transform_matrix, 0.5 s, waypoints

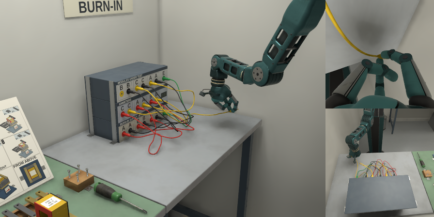R 430 -249 927, -25 -50 -83, -37 -74 56, 19, tips 0 30 106, 10 6 150, -11 6 150. Base. Camera -133 1079 1441, 55 -77 -34, -82 -58 -1
matrix: 0.894 -0.373 -0.248 0.430 -0.448 -0.741 -0.501 -0.249 0.003 0.559 -0.829 0.927; gripper: 0.019; thumb: 0.000 0.030 0.106; index: 0.010 0.006 0.150; middle: -0.011 0.006 0.150
base: 0.000 0.000 0.000

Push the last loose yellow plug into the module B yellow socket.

matrix: 0.990 0.109 0.084 0.447 0.138 -0.787 -0.602 -0.250 0.001 0.608 -0.794 0.960; index: -0.011 -0.006 0.134; middle: 0.011 -0.006 0.134
